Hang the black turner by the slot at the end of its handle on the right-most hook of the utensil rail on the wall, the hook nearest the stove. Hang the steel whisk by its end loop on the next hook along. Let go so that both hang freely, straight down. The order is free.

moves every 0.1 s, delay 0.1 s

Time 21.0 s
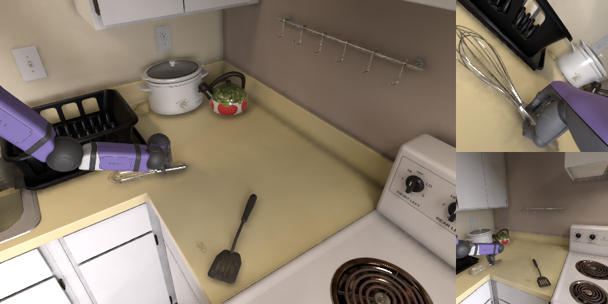C538 R429710488512599506461499592023t515530620i521568623m504569622r488571620l472573608e382637420

Rt500498500i500501500m500495500
Rm500494500r500493499l500497500
Rm500494500r500493500l500496500
Rm500494500r500494500
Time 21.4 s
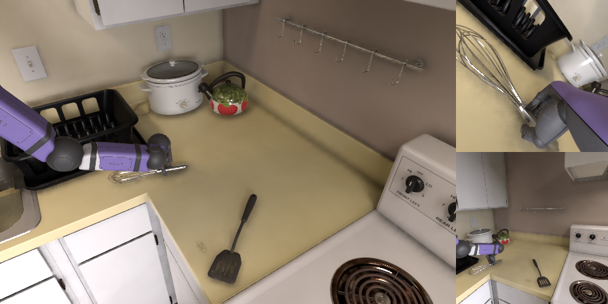C538 R429710488512599506461499592028t515525622i521571623m504565623r488565620l472571608e382637420

Rm500494500r500495500l500496500
Rm500494500r500494500l500495500
Ri500498500m500498499r500496500l500493500
Rt501512497i500492499m500498498r500501500
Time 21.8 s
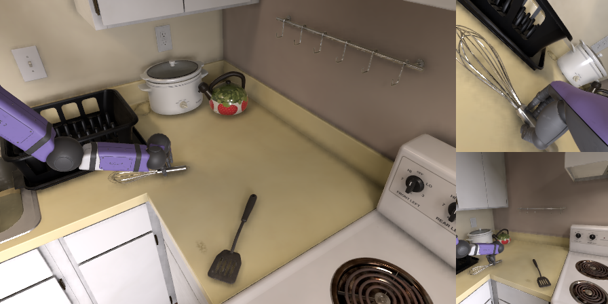C538 R429710488512599506461499592025t515524622i521571623m504559624r488558620l472565608e382637420

Rt502523492i500487497m500495497
Rt503529489i500485496m500492496
Rt502523491m501488495
Ri499487496m501486494r500498500l500499500
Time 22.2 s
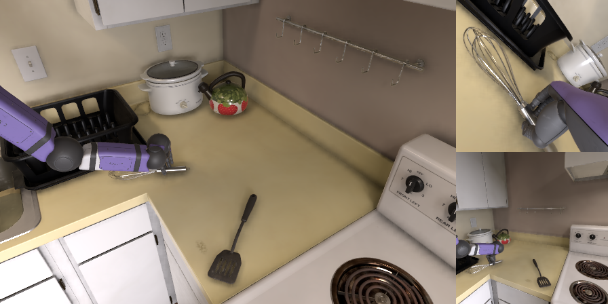C538 R429710488512599506461499592017t516531620i521564622m503561624r488559620l472560608e382637420

Rt501522491
Ri499487497
hold
hold
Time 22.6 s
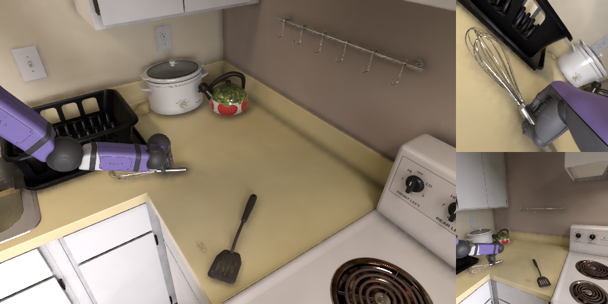C538 R429710488512599506461499592016t516531621i520564622m503560623r488557620l472559608e382637420

hold
R500498500
R500495500
R501488500t500523490
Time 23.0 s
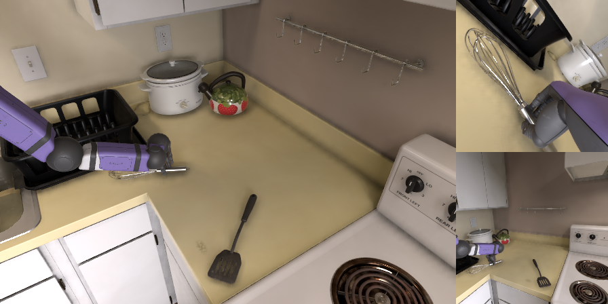C538 R429709488512599506461499592016t516530621i520564622m503560623r488557620l472559608e382637420

R502481500499500498500
R507471499498500494500
R511465497497500491500
R519459494496499485500t499523491i500487496r500497499
